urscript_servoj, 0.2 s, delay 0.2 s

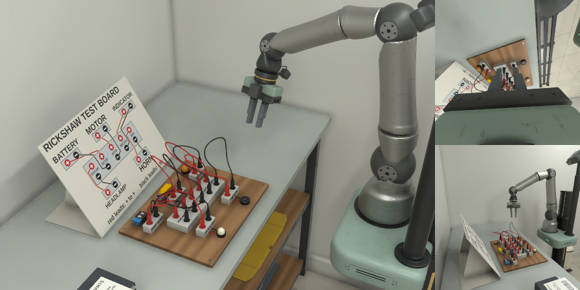R joints 3 2 -7 117 23 61 -96, 442 6 197, 9 32 -94, -97 26 0, 24. Torso joints 440. Camera -100 1265 1048, 39 -73 -56, -89 -46 -2
servoj([0.0590, 0.0431, -0.1167, 2.0339, 0.3989, 1.0640, -1.6778])
rq_move(199)
set_torso([0.440])

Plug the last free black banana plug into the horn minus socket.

servoj([0.0601, 0.0359, -0.1208, 1.9975, 0.3443, 1.1037, -1.6439])
